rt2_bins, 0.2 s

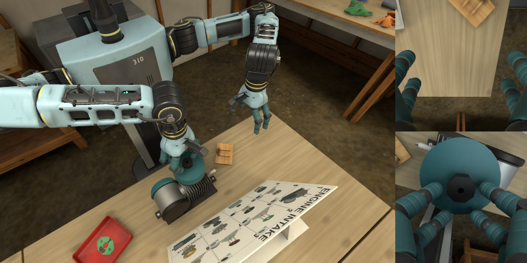R 428 -1 232, 0 0 -100, 34 -94 0, 39, tips 18 -27 131, 19 27 131, -19 19 129, -19 -20 130. L 410 267 215, 0 0 -100, -100 0 0, 100, tips 19 58 131, 19 -58 131, -19 -58 131, -19 58 131. Base. Camera 706 -87 723, -54 28 -79, 54 84 -7

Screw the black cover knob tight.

0 132 124 129 129 129 212 170 128 128 128 128 128 128 128 128 128 128 128 128 128 128 128 128 128 128 27 128 128 128 128 128 128 128 128 128 128 128 128 128 128 128
